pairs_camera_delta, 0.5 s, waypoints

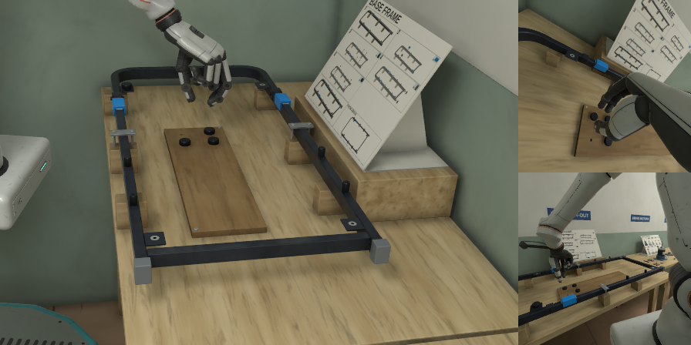R -142 -190 1797, -7 89 44, 99 11 -6, 31, tips 22 41 177, 34 93 178, 9 93 178, -14 58 94, -30 56 84. Base. Camera 764, 6 -89 -45

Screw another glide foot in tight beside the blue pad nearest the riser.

position x=+18 y=+30 z=+5 rotation rx=+0.6 ry=-2.9 rz=-2.0 thumb thumb_x=+0 thumb_y=-1 thumb_z=+0 index index_x=+0 index_y=+1 index_z=+0 middle middle_x=+0 middle_y=+1 middle_z=+0 ring ring_x=+0 ring_y=+0 ring_z=+0 little little_x=+0 little_y=+0 little_z=+0 | base forward=+0 left=+0 turn_left=+0.0
